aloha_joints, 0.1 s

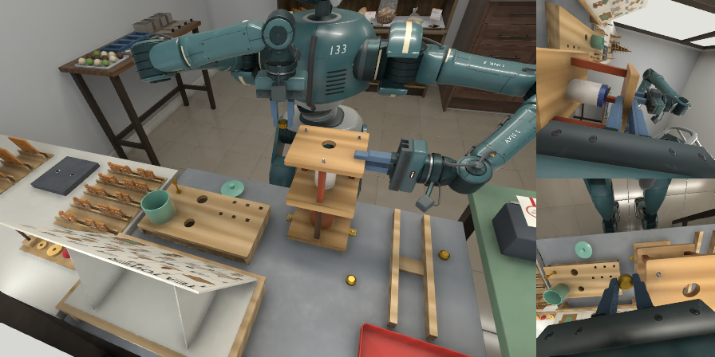R joints 105 22 -75 120 -68 100 -86, 290 -37 1047, 0 -1 -100, -14 99 0, 25. L joints 86 80 -104 117 3 53 -20, 357 157 1018, -1 -100 0, 0 0 100, 12. Torso joints 341. Base. Camera 851 144 1418, -66 -28 -69, -32 94 -7
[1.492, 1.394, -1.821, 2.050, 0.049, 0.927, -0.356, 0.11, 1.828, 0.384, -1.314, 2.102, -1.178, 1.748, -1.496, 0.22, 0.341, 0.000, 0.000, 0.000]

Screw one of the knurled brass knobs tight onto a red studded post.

[1.492, 1.394, -1.821, 2.050, 0.048, 0.927, -0.356, 0.00, 1.849, 0.340, -1.308, 2.059, -1.166, 1.754, -1.776, 0.13, 0.341, 0.000, 0.000, 0.000]
